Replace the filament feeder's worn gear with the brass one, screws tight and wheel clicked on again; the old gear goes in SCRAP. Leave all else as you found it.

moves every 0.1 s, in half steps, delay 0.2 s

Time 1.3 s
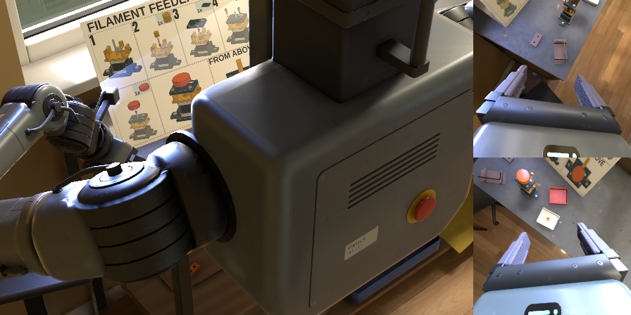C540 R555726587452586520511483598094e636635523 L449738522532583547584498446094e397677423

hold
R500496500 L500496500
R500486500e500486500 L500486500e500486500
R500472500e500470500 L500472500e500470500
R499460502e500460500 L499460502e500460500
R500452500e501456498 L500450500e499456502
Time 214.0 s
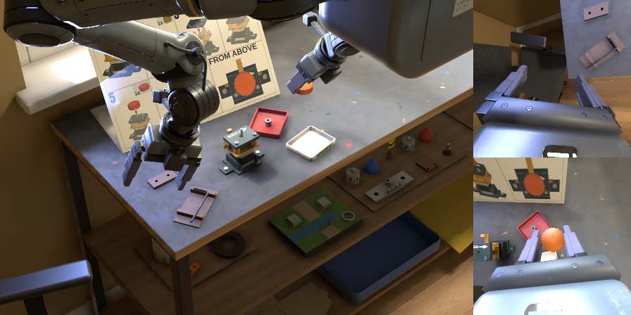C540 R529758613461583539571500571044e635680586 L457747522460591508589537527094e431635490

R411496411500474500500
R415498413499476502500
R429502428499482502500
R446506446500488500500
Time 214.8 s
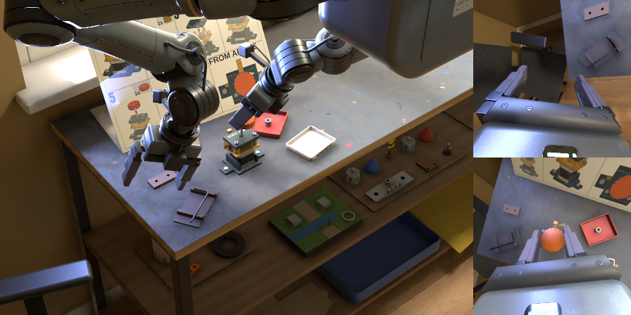C540 R497757581451583527548500588044e610688581 L456747522460591508589537527094e431635490

hold
hold
hold
R500502500
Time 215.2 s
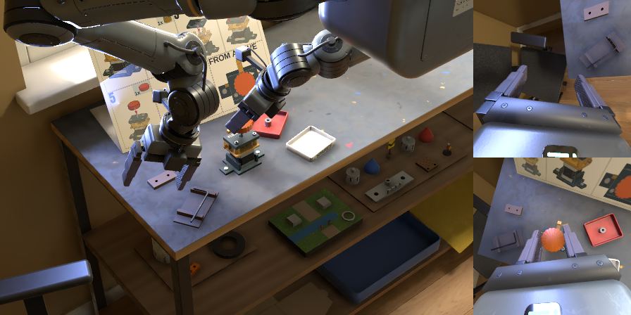C540 R496758580450583527548500588044e609688581 L457747522460591508589537527094e431635490

R501506498
R501506498
R500504500
R500504500
R500504500
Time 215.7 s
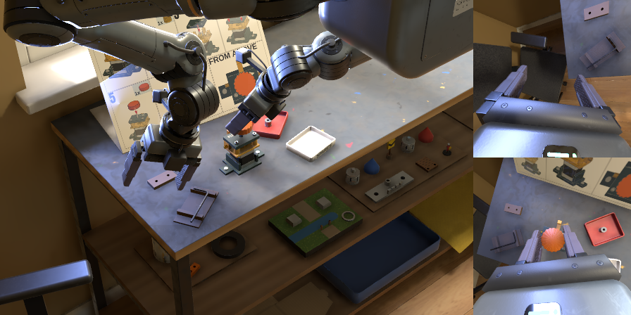C540 R496759580451583527548500588044e609688580 L457747522460591508589537527094e431635490

hold
R500504500
hold
hold
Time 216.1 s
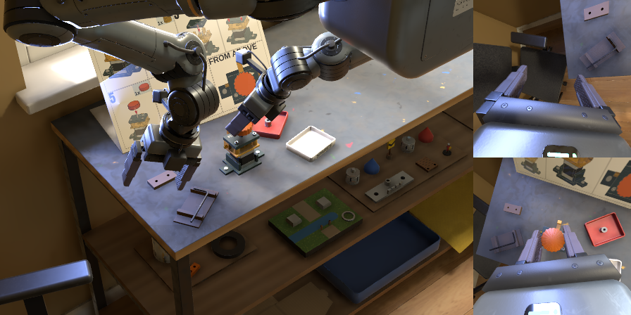C540 R496759580450583527548500588044e609688580 L457747522460591508589537527094e431635490

hold
R500504500
R500510500
R500514500
R500514500
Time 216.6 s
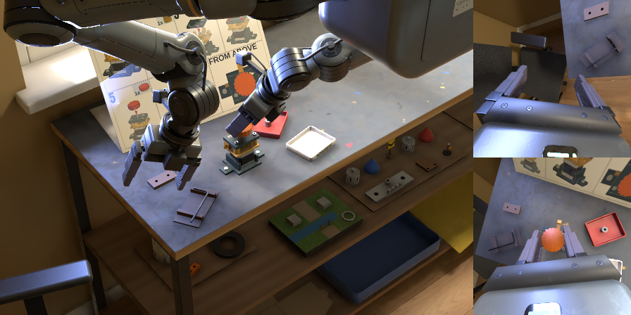C540 R496760580451583527548500588044e608688580 L457747522460591508589537527094e431635490

R500516500e499504491
R500522500
hold
hold
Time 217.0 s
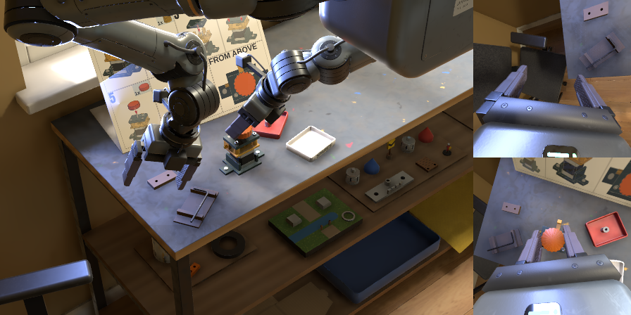C540 R496761580450583527548500588044e608688579 L457747522460591508589537527094e431635490

R500514500
R500508500
R500502500
R500498500
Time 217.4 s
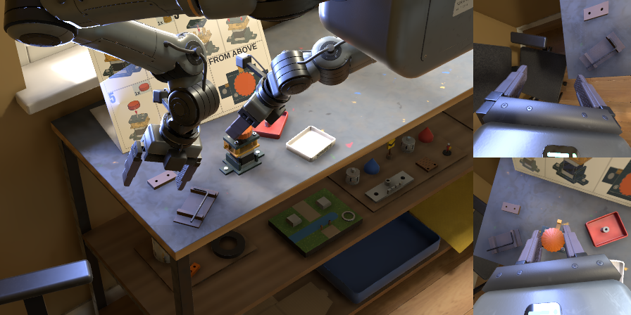C540 R496762580450582527548500588044e608688579 L457747522460591508589537527094e431635490

R500496500
R500494500
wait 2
R500496500
R500498500500498500518
hold
R500500500
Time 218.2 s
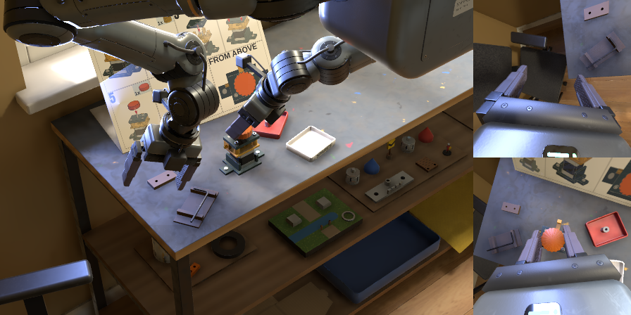C540 R496762580450583527548500588044e608688579 L457747522460591508589537527094e431635490

hold
hold
hold
R503500499
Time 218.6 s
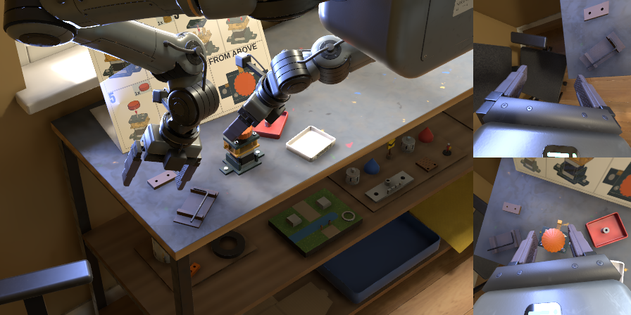C540 R496761580450582526547500588062e608688580 L457747522460591508589537527094e431635490

R503488499
R502474501
R504456501
R512444502500502500533
R539450503
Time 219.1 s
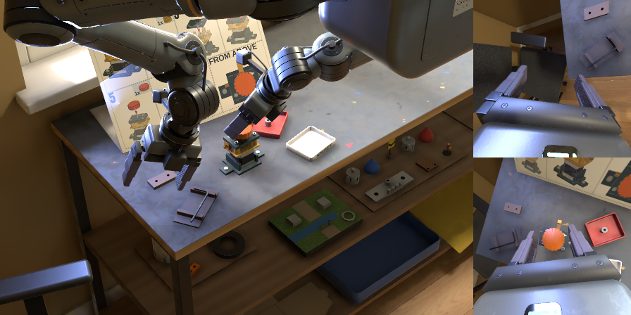C540 R496758580450583526547500588062e609688580 L457747522460591508589537527094e431635490

R565464503e566488509
R587470506e585482511
R595470506
R583476504
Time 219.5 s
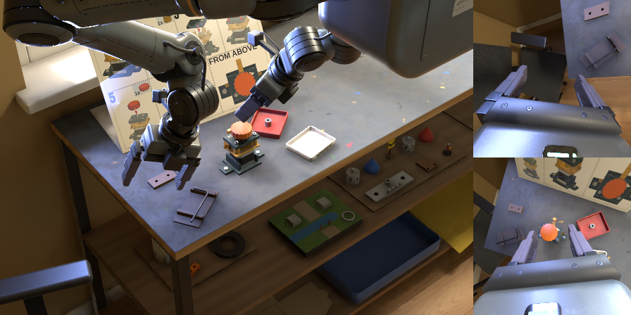C540 R504748580450583527548500588062e619686583 L457747522460591508589537527094e431635490

R562482504
R537490502
R520494503
R511498499
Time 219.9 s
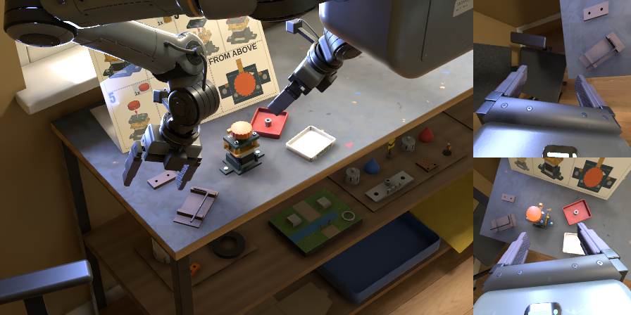C540 R522742581450583527548500588094e636680587 L457747522460591508589537527094e431635490

R506500500
hold
hold
hold
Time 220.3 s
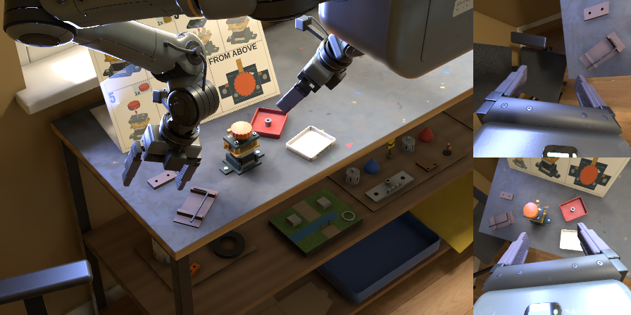C540 R525741581450583527548500588094e639678587 L457747522460591508589537527094e431635490

hold
hold
hold
hold
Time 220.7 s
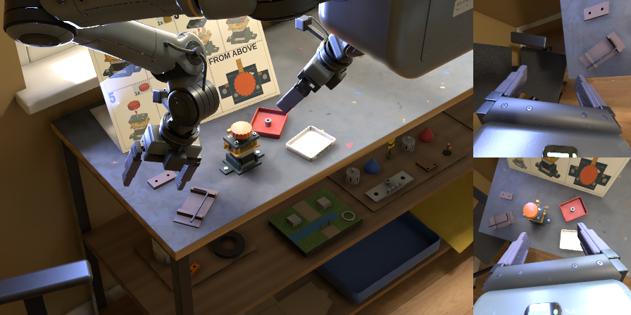C540 R525741581450583527548500588094e639678587 L457747522460591508589537527094e431635490

hold
hold
hold
hold
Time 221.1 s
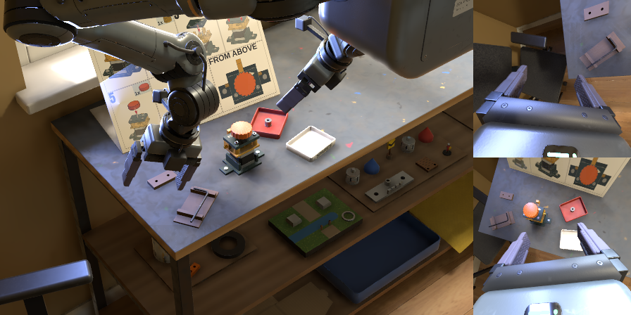C540 R525741581450583527548500588094e639678587 L457747522460591508589537527094e431635490

done
